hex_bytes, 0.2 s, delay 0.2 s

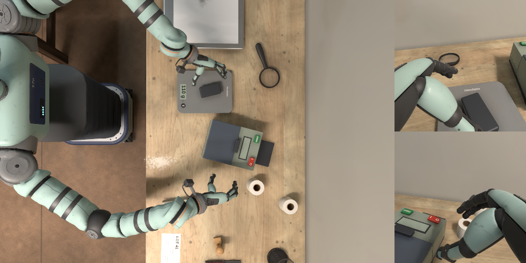R 124 870 -160, 34 78 53, 93 -17 -34, 60, tips 13 3 104, 18 75 105, 4 76 105. L 82 944 192, 17 77 -62, -97 0 -26, 81, tips 13 19 99, 17 -96 101, 3 -98 100. Camera 1048, 4 100 1, 100 -4 0

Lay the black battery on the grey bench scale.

8008008008008008004068008008008008008008008008008117FB7AC800800800000800800800800800800800800800
